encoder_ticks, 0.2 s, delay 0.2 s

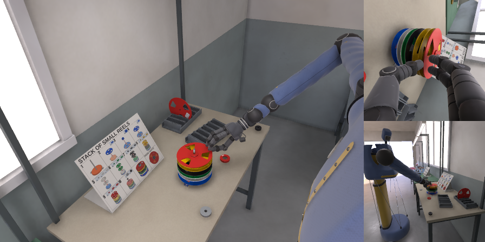R joints 80 80 -120 123 1 0 64, 635 -301 154, 54 66 -52, 33 40 85, 10, tips 0 -13 174, 15 20 178, -15 20 178. Torso joints 840. Base. Camera 208 611 1040, 45 -68 -58, -85 -52 -4
2955,2961,677,3447,2054,2045,2771,10,0,-13,174,15,20,178,-15,20,178,840,0,0,2048

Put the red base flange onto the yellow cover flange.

2939,2960,673,3437,2069,2053,2759,21,0,-22,177,15,20,178,-15,20,178,840,0,0,2048
